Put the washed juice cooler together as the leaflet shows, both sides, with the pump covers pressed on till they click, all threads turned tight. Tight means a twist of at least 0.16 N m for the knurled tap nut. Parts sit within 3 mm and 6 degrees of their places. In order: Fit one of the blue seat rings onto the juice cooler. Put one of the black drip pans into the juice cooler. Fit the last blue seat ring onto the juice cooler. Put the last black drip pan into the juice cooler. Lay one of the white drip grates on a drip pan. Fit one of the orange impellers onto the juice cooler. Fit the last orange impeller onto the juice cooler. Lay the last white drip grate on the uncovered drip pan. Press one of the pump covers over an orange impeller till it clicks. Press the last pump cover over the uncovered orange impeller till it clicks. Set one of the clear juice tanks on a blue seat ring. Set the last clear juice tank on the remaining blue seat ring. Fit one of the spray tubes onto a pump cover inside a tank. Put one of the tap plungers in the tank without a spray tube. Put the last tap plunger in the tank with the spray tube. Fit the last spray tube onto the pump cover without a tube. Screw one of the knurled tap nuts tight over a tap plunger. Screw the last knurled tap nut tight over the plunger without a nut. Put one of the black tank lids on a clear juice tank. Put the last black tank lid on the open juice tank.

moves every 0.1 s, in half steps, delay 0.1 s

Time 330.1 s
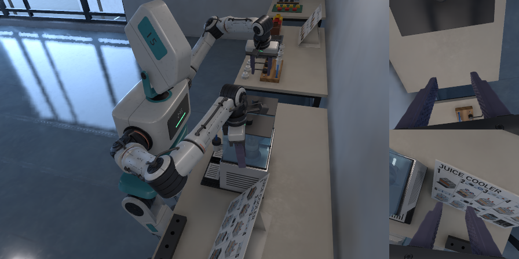C539 R528675419515599498485500401041e472629365 L564658543512594533405500532060e513615579

hold
hold
hold
hold
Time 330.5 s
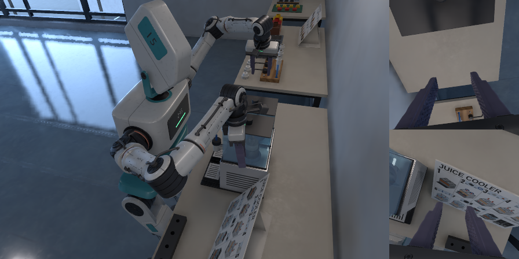C539 R528675419515599498485500401041e472629365 L564658543512594533405500532060e513615579

done
